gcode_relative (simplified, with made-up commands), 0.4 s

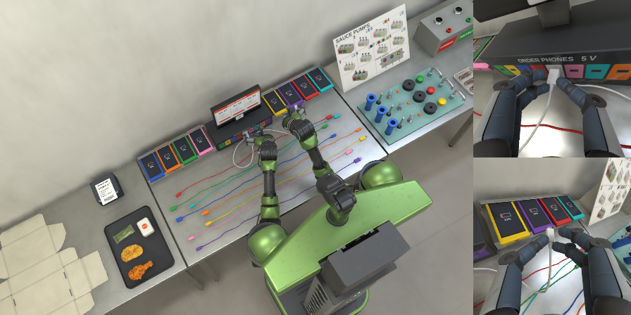R 649 -250 922, 63 -59 -50, -45 -80 39, 9, tips 0 -14 146, 12 18 146, -12 6 142. L 690 -10 822, 79 32 -52, 15 -92 -35, 12, tips 0 15 146, 12 -18 147, -12 -11 144. Base. Camera -217 350 2608, 42 -13 -90, -47 -88 -10

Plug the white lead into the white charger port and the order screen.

T1 G91 G1 X0.0 Y0.0 Z0.0 A0.0 B0.0 C0.0 S0.0
T2 G91 G1 X-20.1 Y15.5 Z33.4 A-0.1 B-0.3 C3.5 S17.7
T2 M100 (thumb) 0.0 3.4 0.1
T2 M100 (index) 0.0 0.3 -0.1
T2 M100 (middle) 0.0 -1.6 0.1
M100 (base) 0.4 0.1 0.0
